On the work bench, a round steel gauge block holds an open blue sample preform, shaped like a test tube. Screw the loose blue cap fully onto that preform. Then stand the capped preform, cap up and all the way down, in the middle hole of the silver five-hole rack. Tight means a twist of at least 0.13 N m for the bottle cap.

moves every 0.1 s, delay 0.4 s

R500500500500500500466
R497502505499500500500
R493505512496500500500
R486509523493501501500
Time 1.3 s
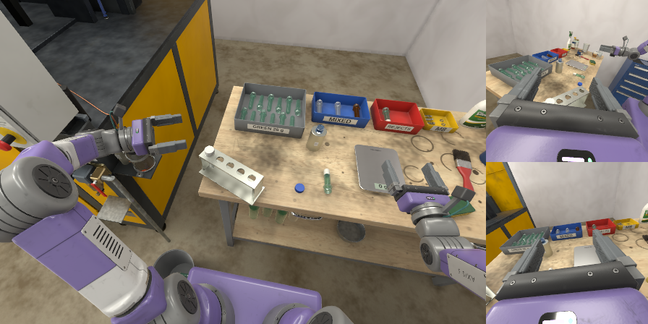C555 R611624339510507599599500490094e578562240 L459618365596507527527500404094e423573290

R481513532490502502500
R477517538488502502500
R476517540487502502500
R479515533489501501500
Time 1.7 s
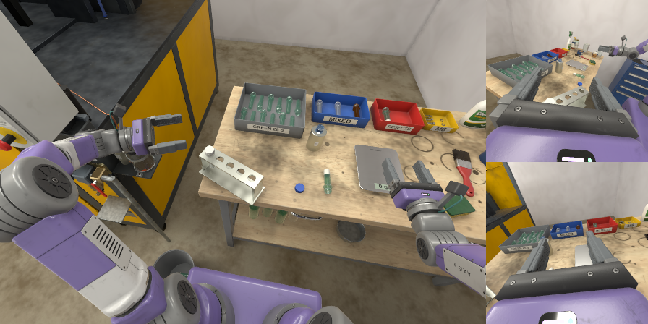C555 R609625342511511599599500489064e578562241 L459618365596507527527500404094e422573290

R485509522493500501500
R491506513496500501500
R493505511497501501500
R493505512496501500500
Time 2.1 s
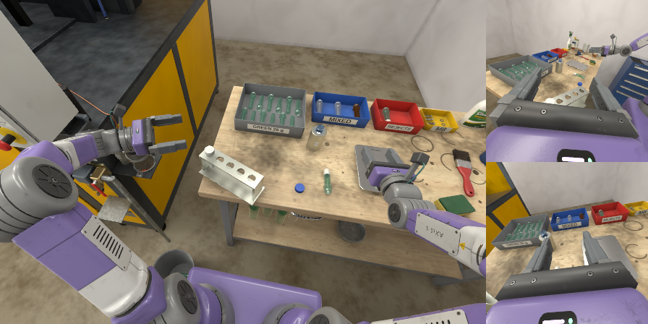C555 R598632360513529595599500487060e581564250 L459618365596507527527500404094e423573290

R493506513496500500500e492499514
R493506512496500501500e485497517
R490505515495501501500e479496521
R488507518494501501500e476497524
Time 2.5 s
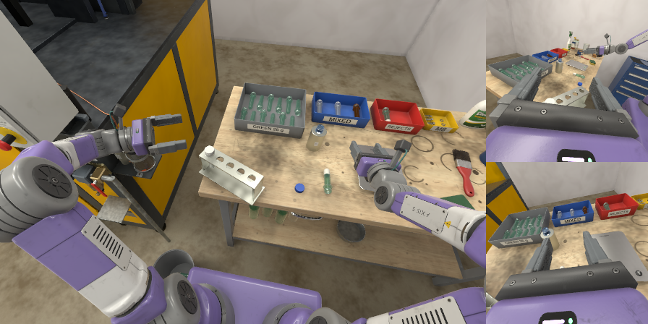C555 R595635366513535593599501486060e581565255 L459618365596507527527500404094e423573290

R487508521494501500500e475499526
R487509522493501500500e476502526
R482512528491501501500e473505531
R477515535489501502500e470510537
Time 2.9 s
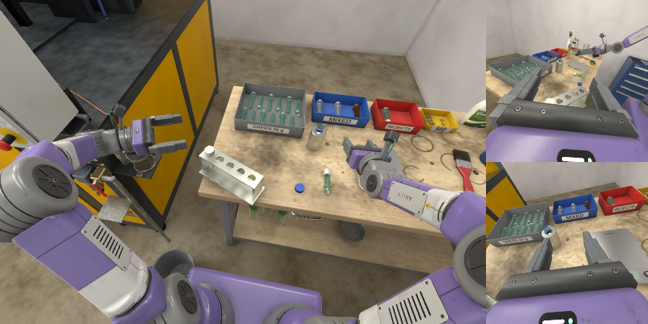C555 R591637371513541590599501485060e576564261 L459618365596507527527500404094e423573290

R475516539488502502500e473514538
R478515536489502501500e482516534
R483511527491501501500e491514525
R488508518494501501500e498511517
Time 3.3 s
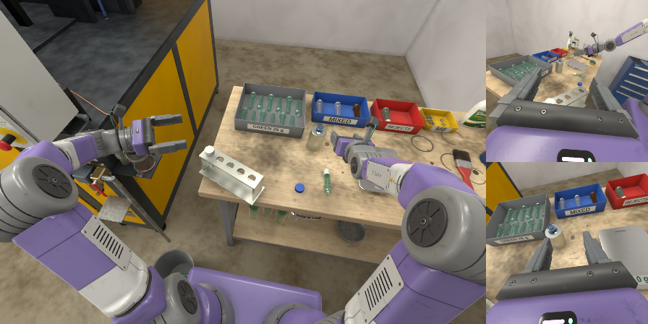C555 R583643384513554583599501484060e562566278 L459618365596507527527500404094e423573290

R494504509e501507508
R498501503499500500500e501502503
R500500500
hold
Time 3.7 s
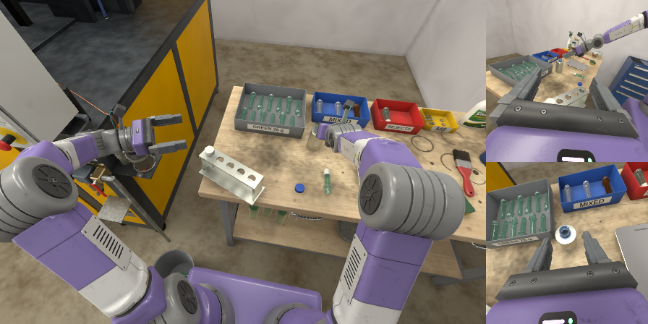C555 R575648397514565575598500482060e557572289 L459618365596507527527500404094e423573290

hold
R502506507
R503513515
R504518520
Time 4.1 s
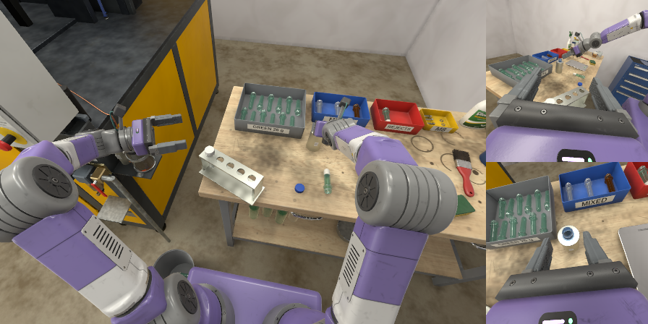C555 R575649397514566574598500482060e557573290 L459618365596507527527500404094e422573290

R503518520
R503515517e508517515
R502511514
R502506508
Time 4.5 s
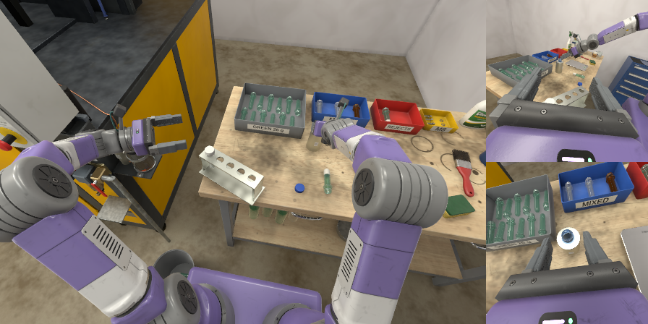C555 R576653403514566574598500482060e558577295 L459618365596507527527500404094e422573290

hold
hold
hold
R501500500500500500460
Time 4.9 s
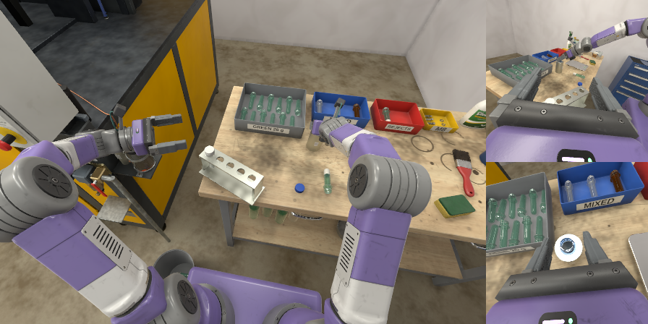C555 R577658408514566574598500482060e561582300 L459618365596507527527500404094e422573290

R500500500500500500460
R500500500500500500460
hold
hold
R500500500500500500460
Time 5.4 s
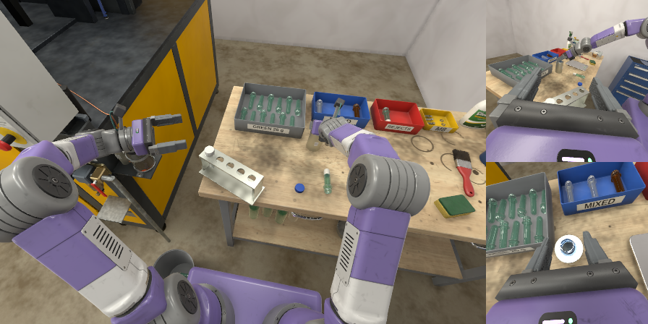C555 R577658408514566574598500482060e561583300 L459618365596507527527500404094e422573290

R500500500500500500470
hold
R500499500
R500490500
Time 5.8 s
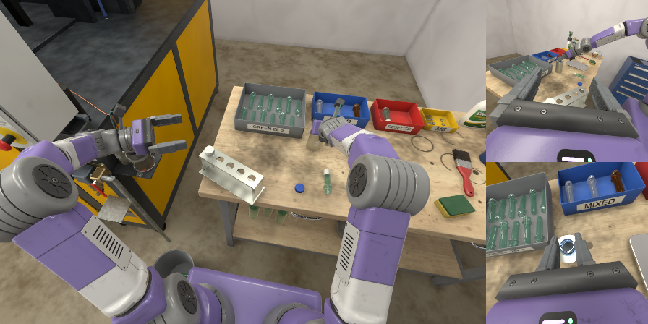C555 R577658408514566574598500482027e561583300 L459618365596507527527500404094e423573290

R500479500
R500469500
R500462500
R500459500
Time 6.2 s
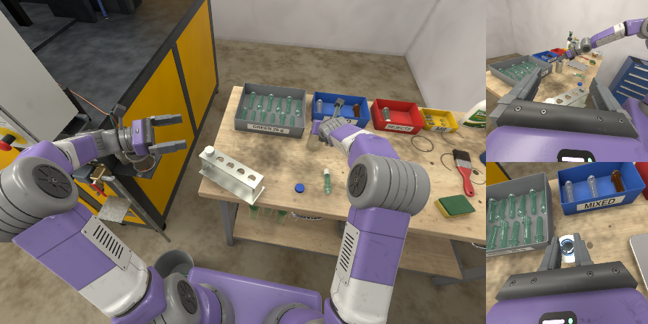C555 R577657408514566574598500482027e561582299 L459618365596507527527500404094e423573290

R499458499
R496458497500499500500
R489461494500498500500
R476473486500495500500
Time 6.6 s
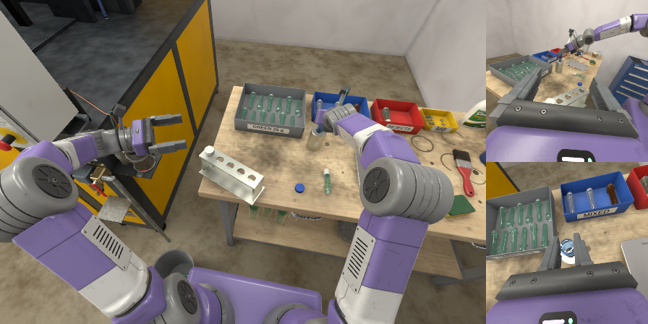C555 R577642408514566574598500482027e566578294 L459618365596507527527500404094e423573290

R462486479500492500500
R455496474500491500500
R453500473500490500500
R453502472500490501500
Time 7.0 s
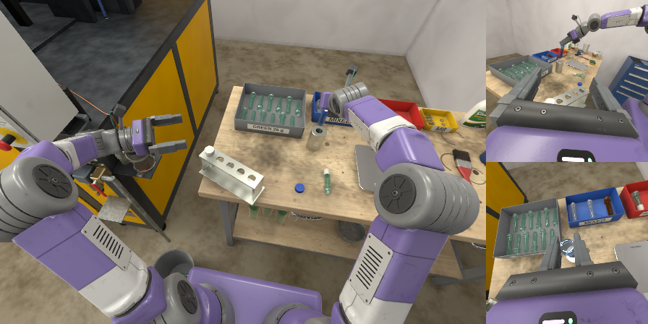C555 R574627406512566575599500484027e567575290 L459618365596507527527500404094e422573290

R453502472500490501500e490487480
R453502472500490500500
R452502472499490500500
R453502472499490500500
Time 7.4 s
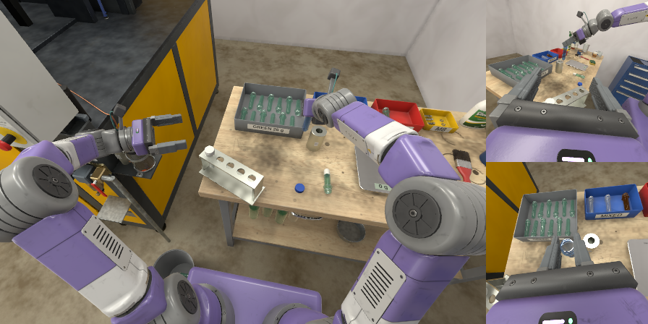C555 R552625394500565576600500499027e564567278 L459618365596507527527500404094e423573290

R453502473500490500500 L502501500
R453502472500490500500 L507507497500503501500
R453501472500490500500 L515514493500506502500
R453501472500490500500 L526524490499509503500
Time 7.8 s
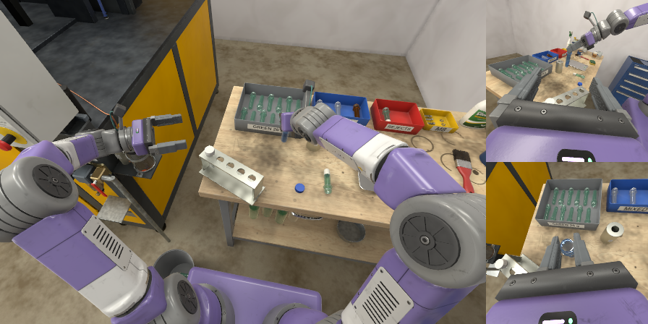C555 R532626382489565575599500514027e560562271 L459618365596507527527500404094e423573290

R454502472500490500500 L534532487499511504500
R456502473499491500500 L536534485500513505500
R459502475499492500500 L534533485500513505500
R468502480500493500500 L527526488499510504500
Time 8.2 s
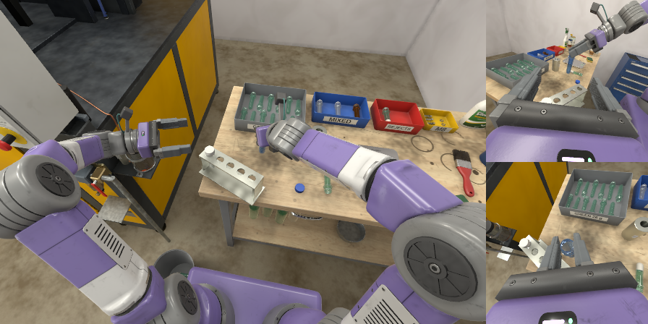C555 R512626370479565573596500529027e557560266 L466624363598510519519500402094e423574293

R478501487500495500500 L519518492499507503500
R489500493 L509508496
R496500498500499501500
R500500500 L500500500
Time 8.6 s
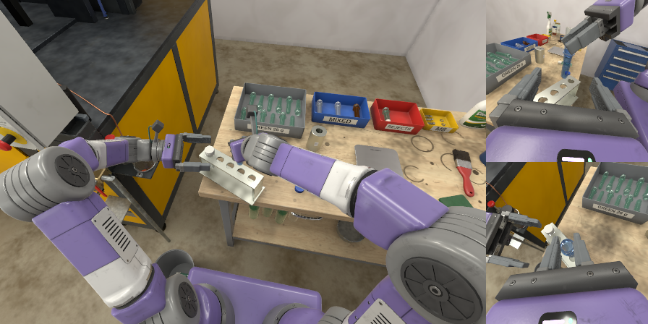C555 R496627361471566570592500539027e554559264 L478636357599515503503500400094e424577298

R501500501500500500500
hold
L501500500500500500461
L508501500
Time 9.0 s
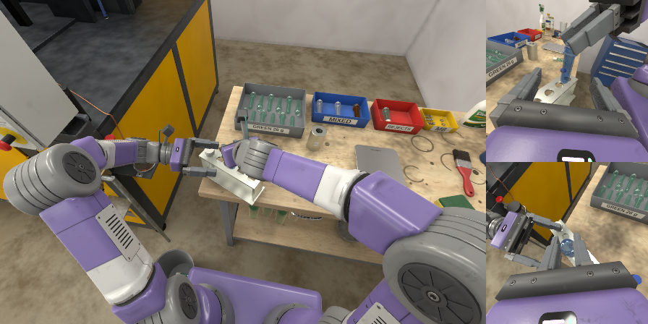C555 R492627358468565569591500542027e553559263 L482639356599517499499500400094e425579301

L517503500
R501500500 L524504500
L527504500
L524504500
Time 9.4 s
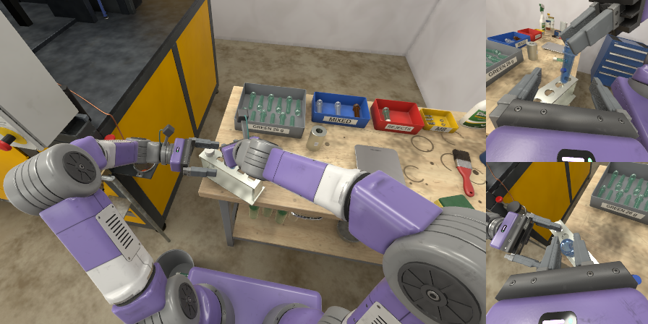C555 R492627358468565569591500542027e553559264 L483639356599517499499500400087e425579301

L519504500
L510502500
hold
hold
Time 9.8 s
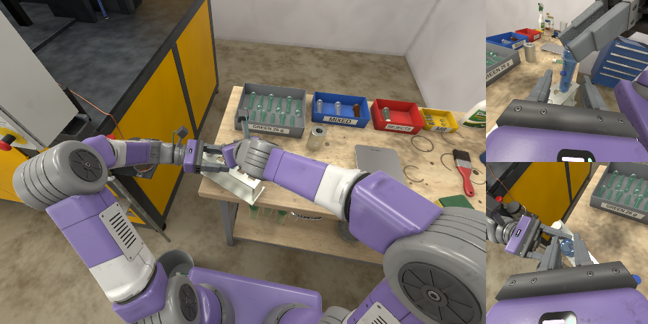C555 R492627358468565569591500542027e553559264 L494641356598517499499500400055e428579303

L500500500500500500460
L500500500500500500460
L500500500500500500460
hold
L500500500500500500460
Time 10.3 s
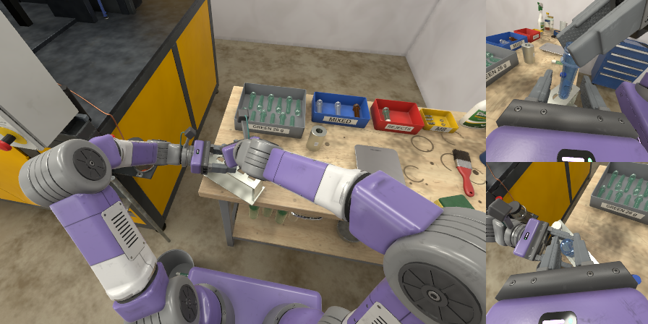C555 R492627358468565569591500542027e553559264 L496642356598517499499500400055e428579304

hold
hold
hold
hold
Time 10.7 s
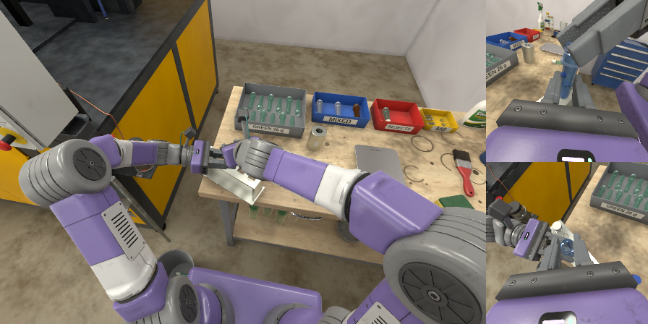C555 R492627358468566568591500542027e553559264 L496642356598517499499500400021e428579304

hold
R500500500500500500532
hold
hold
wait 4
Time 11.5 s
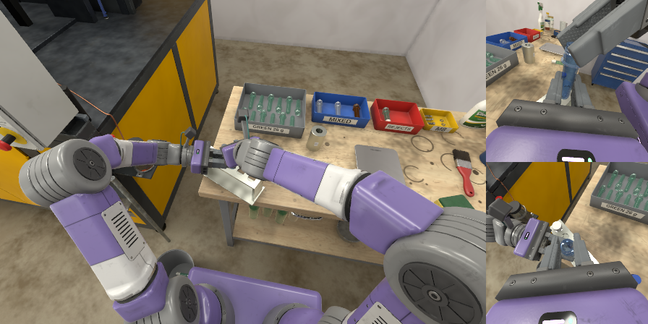C555 R492627358468566568591500542027e553559264 L496642356598517499499500400021e428579304

hold
R501495498
R502486494
R509479491500498499500
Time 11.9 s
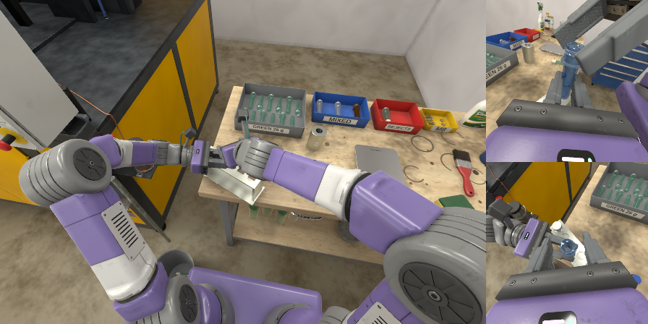C555 R492627358468566568591500542059e553559263 L496642356598517499499500400021e428579304

R518476489498495496500
R526481491496491493500
R529491496495487491500
R529499500495485491500
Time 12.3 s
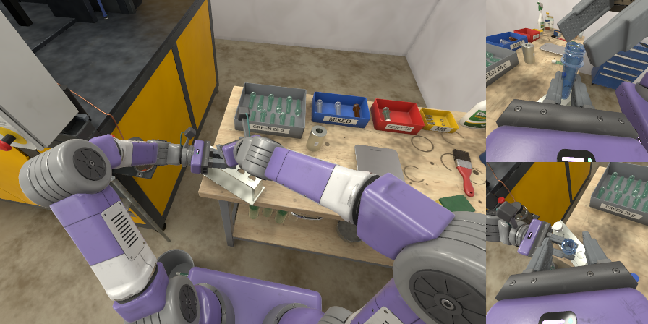C555 R494622356468566568590500543059e557559261 L496642356598517499499500400021e429579304

R527501502495486491500
R526502501495487491500
R526503500495486491500
R528503501495486491500
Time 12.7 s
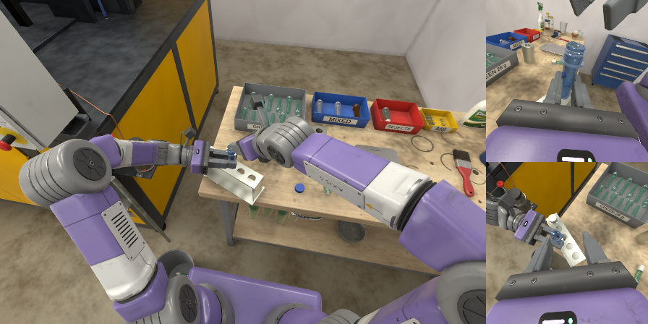C555 R504617354466573560583494555059e564559258 L496642356598517499499500400021e428579304

R531505502495486490500
R531509501495485490500
R529512500495485490500e515510515
R529516501495486490500e517513518
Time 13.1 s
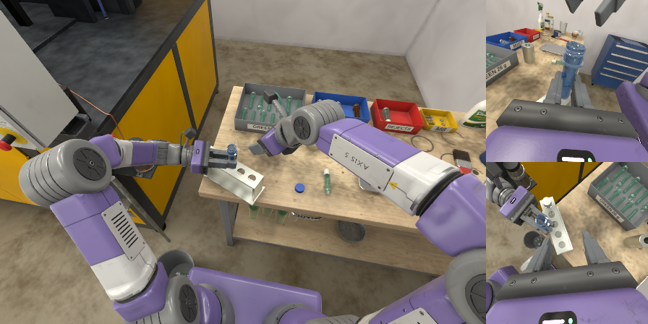C555 R517618354465582545567488573059e570562261 L496642356598517499499500400021e428579304

R528520501495486490500e516514519
R526525500494485490500e515515520
R524530500494485490500e513515520
R523536500495486490500
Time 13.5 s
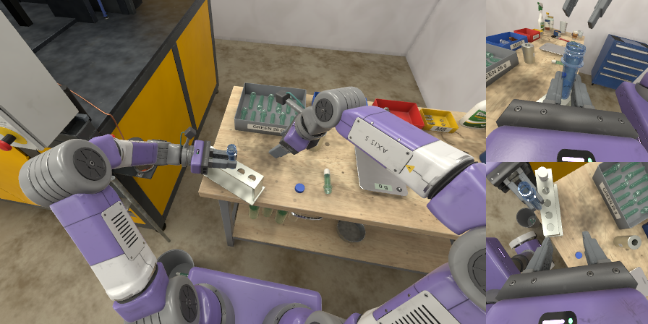C555 R528622354469589533550486585059e575564265 L496642356598517499499500400021e428579304

R521543500495486490500
R519548500495485490500
R518551500495485490500
R518551500495486490500
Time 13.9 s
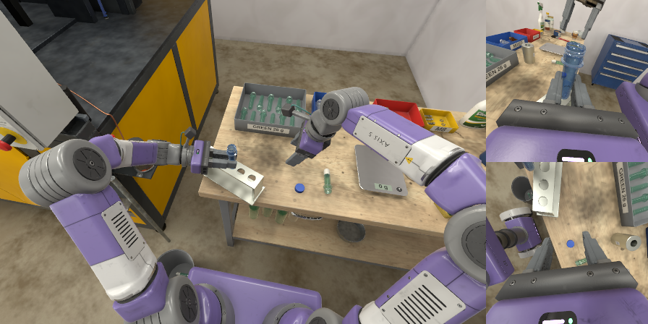C555 R540635354478596518526488596059e582572275 L496642356598517499499500400021e428579304

R518549500495486490500
R516545500495487491500
R513534500496490493500
R509523500498494495500
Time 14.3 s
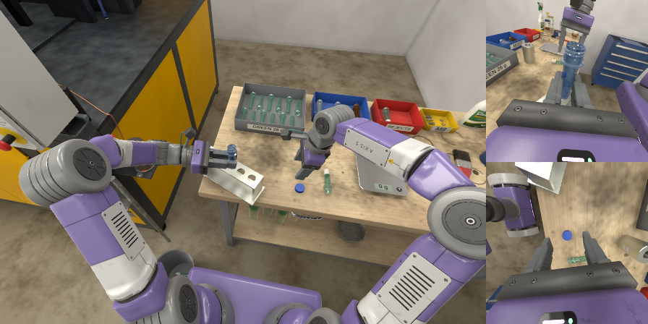C555 R548657354489599507503493600059e585580284 L496642356598517499499500400021e428579304

R505511499499497497500
R501503499
hold
hold
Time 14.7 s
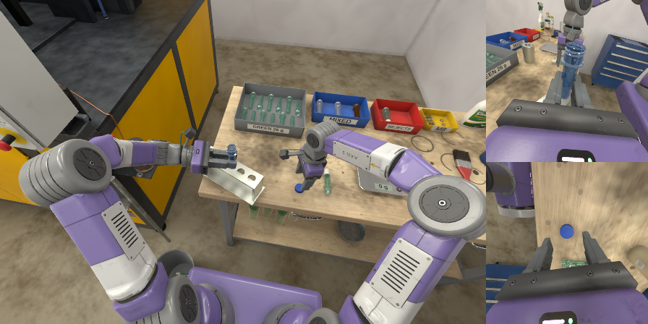C555 R554672354499600500487500599059e585586291 L496642356598517499499500400021e428579304

R500508500
R500516500
R500522501
R500523501
R499520500
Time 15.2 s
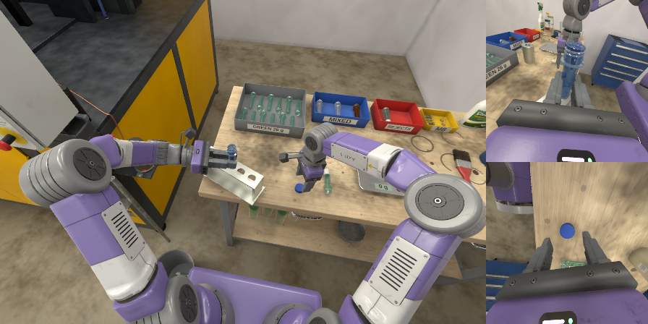C555 R554673354500600500486500599059e585587292 L496642356598517499499500400021e428579304

R500515499
R500508500
R500503500
hold
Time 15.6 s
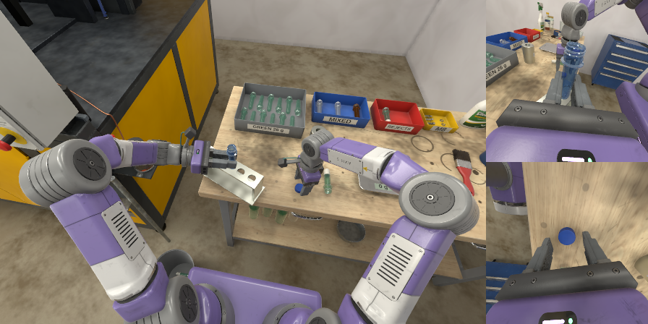C555 R554681354500600500486500599059e586590295 L496642356598517499499500400021e428579304

hold
R500500500500500500460
R500500500500500500460
R500500500500500500460
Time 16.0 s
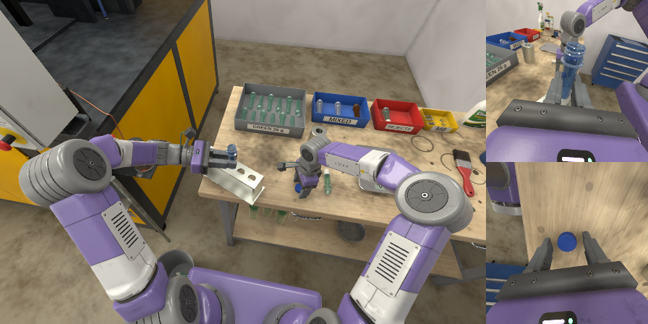C555 R554685354500600500486500599059e586592296 L496642356598517499499500400021e428579304

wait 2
R500499500500500500460
R500499500500500500466
hold
R500496500500498500500
R500488500500495500500
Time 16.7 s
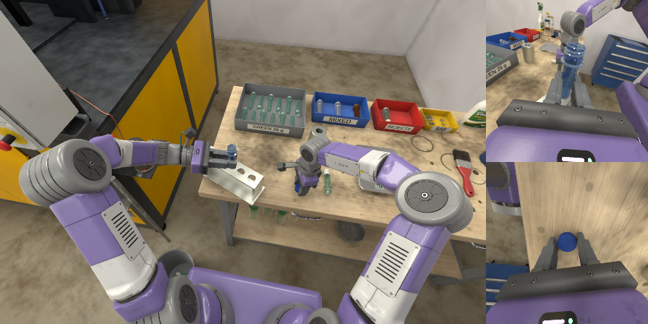C555 R554685354500600500486500599034e586592296 L496642356598517499499500400021e428579304

R499477500500491500500
R496466500500487500500
R492458500500484500500
R488455501500482500500
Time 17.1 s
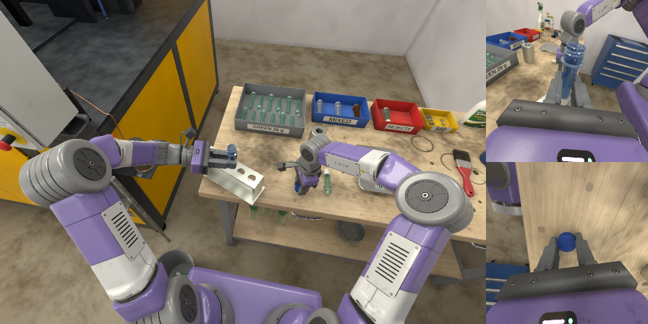C555 R554684354500600500484500599033e586591295 L496642356598517499499500400021e428579304

R485454501500482500500
R485454500500482500500
R485454500500482500500
R485454500499482500500
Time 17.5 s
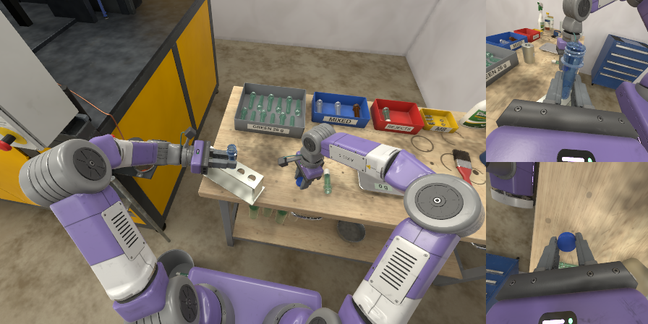C555 R553671354500600500468500595033e586587292 L496642356598517499499500400021e428579304

R485455501499482500500
R483457501500482500500
R481461500500482500500
R478466500500482501500
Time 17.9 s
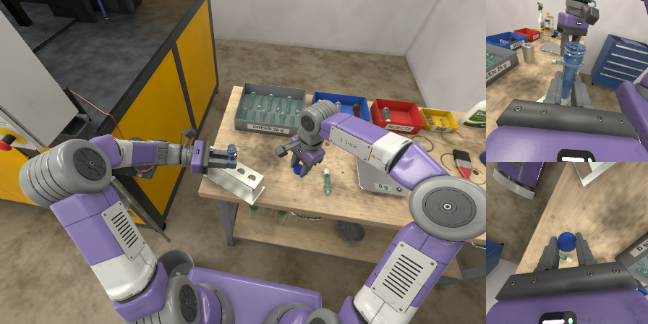C555 R546651354500600501443500582033e582582289 L496642356598517499499500400021e428579304

R475473501501482501500
R472478501501483502500
R469482501501483502500
R466487501501482502500
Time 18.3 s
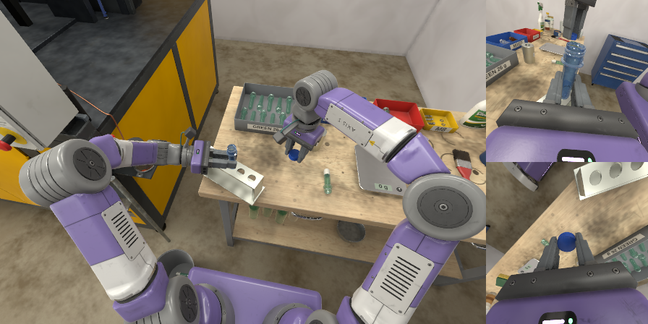C555 R539633355500600500423500564033e577580290 L496642356598517499499500400021e428579304

R463492501501482502500
R461496501501482503500
R460498501501483503500
R460500501501483504500
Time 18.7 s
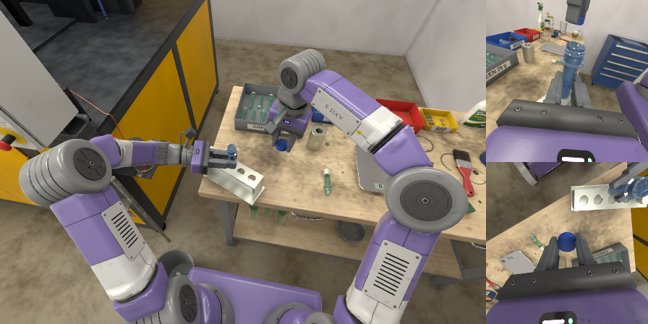C555 R527622355497600501409497542033e570580294 L496642356598517499499500400021e428579304

R461501501501483504500
R463501501501484503500
R471504501501488502500
R483510500501493501500
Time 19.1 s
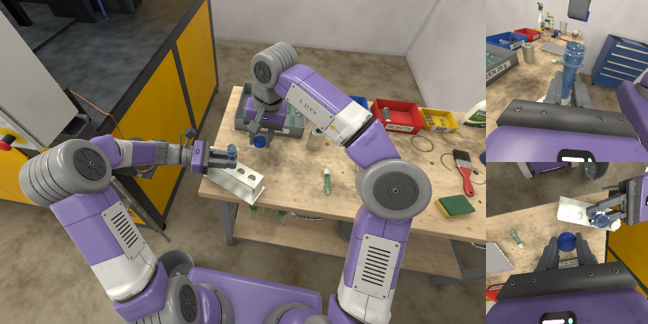C555 R511620355493600501402493517033e561583300 L496642356598517499499500400021e428579304

R493510500501497501500
R498506500500499501500
hold
R500500500
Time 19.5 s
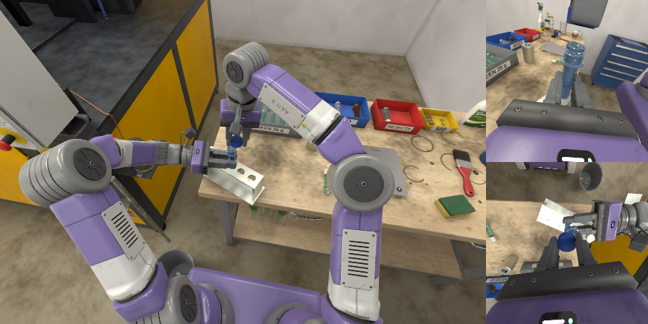C555 R495621356489599500401489493033e551587305 L496642356598517499499500400021e429579304

hold
hold
R500502500
R500504501
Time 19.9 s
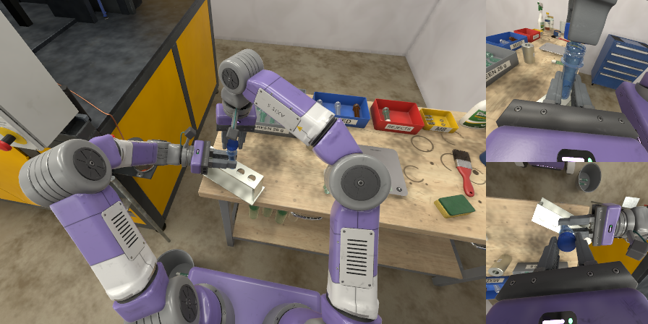C555 R494624356488599500401488491033e551587305 L496642356598517499499500400021e428579304

R500504501
R500503500
R499501500
R498500500
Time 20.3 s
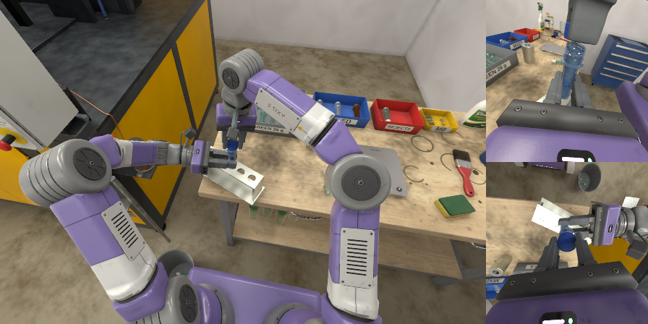C555 R494624356488599500401488491033e552587305 L496642356598517499499500400021e428579304

R498501500
R498501500500500499500
R499502500500500497500
R499502500500500495500
